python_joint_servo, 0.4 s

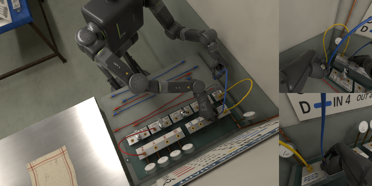R joints 72 2 -85 47 19 -61 139, 726 -29 135, 59 36 -72, 52 -86 0, 10, tips 15 29 124, 15 65 125, 7 44 74, -10 40 66, -22 39 60. L joints 31 13 -11 99 23 -72 56, 597 141 194, 28 -64 -72, -91 -41 1, 1, tips 14 -37 125, 16 -60 126, 7 -45 63, -10 -43 56, -22 -42 51. Torso joints 391. Base. Camera 595 -443 1076, -29 24 -93, 76 65 -7
right.servo_j([1.254, 0.035, -1.487, 0.816, 0.329, -1.071, 2.429])
right.gripper.move(0.010)
right.move_thumb(0.015, 0.029, 0.124)
right.move_index(0.015, 0.065, 0.125)
right.move_middle(0.007, 0.044, 0.074)
right.move_ring(-0.010, 0.040, 0.066)
right.move_little(-0.022, 0.039, 0.060)
left.servo_j([0.549, 0.223, -0.185, 1.728, 0.409, -1.259, 0.971])
left.gripper.move(0.001)
left.move_thumb(0.014, -0.037, 0.125)
left.move_index(0.016, -0.060, 0.126)
left.move_middle(0.007, -0.045, 0.063)
left.move_ring(-0.010, -0.043, 0.056)
left.move_little(-0.022, -0.042, 0.051)
torso.move(0.391)
base.move(0.000, 0.000, 0.000)

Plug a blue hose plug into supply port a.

right.gripper.move(0.000)
right.move_thumb(0.015, 0.037, 0.125)
right.move_index(0.016, 0.055, 0.126)
left.gripper.move(0.000)
left.move_thumb(0.017, -0.055, 0.118)
left.move_index(0.019, -0.041, 0.119)
left.move_middle(0.006, -0.045, 0.063)
